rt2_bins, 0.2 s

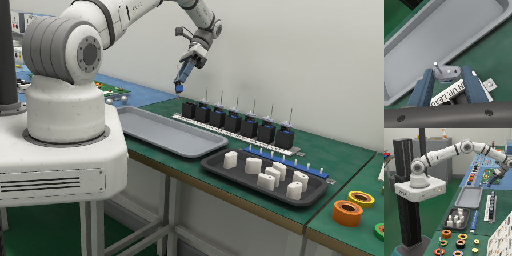R 402 471 937, -53 -38 -76, -14 92 -37, 38. Base. Camera 97 -739 1212, 27 90 -33, 96 -26 7

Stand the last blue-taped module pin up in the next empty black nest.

0 147 127 128 165 144 176 182 128 128 128
